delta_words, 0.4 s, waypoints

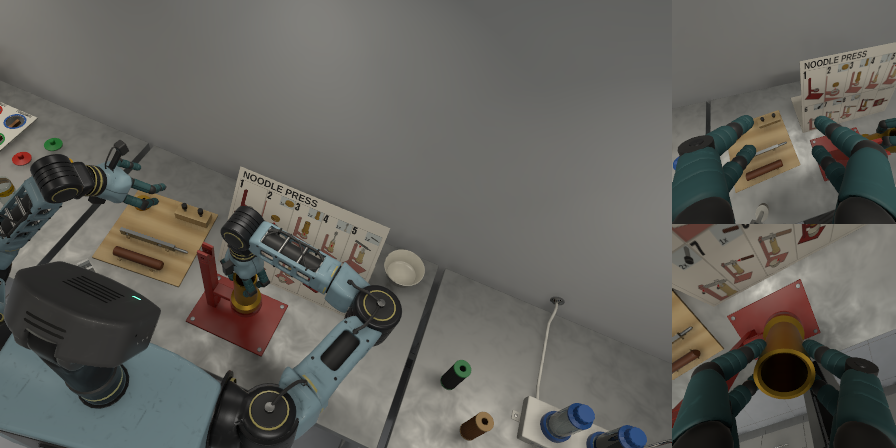R -76 1057 538, 0 100 -1, 68 -1 -73, 35, tips 20 -25 130, 19 26 130, -19 27 130, -19 -27 130. L -306 901 677, 43 71 55, 79 1 -62, 62, tips 19 39 131, 19 -39 131, -19 -40 131, -19 40 131. Base. Camera 1281, 11 82 56, 99 -13 0

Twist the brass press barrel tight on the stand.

R near 1 cw 39 close 15t499527489i500459478m500458478r500541478 L right 0 tipaway 0 close 1t500500500i500500500m500500500r500501500 B500500500
